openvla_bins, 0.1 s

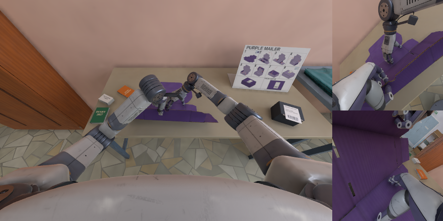R 67 -32 771, -2 59 81, -96 22 -19, 96, tips 15 -12 123, 21 106 124, 5 106 125, -13 107 122, -28 104 102. L -23 8 578, -4 75 66, -14 65 -75, 0, tips 18 -36 106, 20 -49 108, 6 -45 63, -10 -43 56, -22 -41 51. Base. Head 0 54. Camera 1402, 0 -58 -81

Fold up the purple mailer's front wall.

128 128 128 128 128 128 254 128 128 128 128 128 128 128 128 128 128 128 128 128 128 128 128 117 129 118 127 129 2 128 128 128 128 128 128 128 128 128 128 128 128 128 128 128 128 128 128 128 128
